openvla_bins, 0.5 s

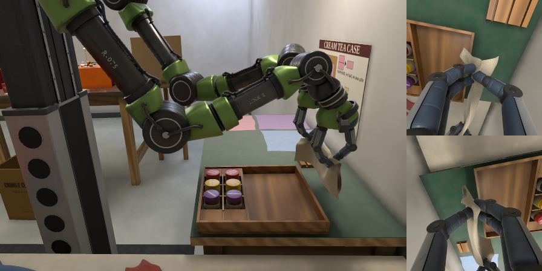R 315 61 690, 4 94 35, -99 -1 14, 0, tips 0 -6 142, 12 7 144, -12 8 145. L 326 -3 856, 4 93 36, 100 -4 1, 0, tips 0 6 141, 12 -6 144, -12 -5 145. Base. Camera 487, -5 -93 -35

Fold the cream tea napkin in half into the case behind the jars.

149 155 136 128 130 129 0 128 128 128 128 128 128 128 128 128 149 154 137 128 128 128 0 128 128 128 128 128 128 128 128 128 128 128 128
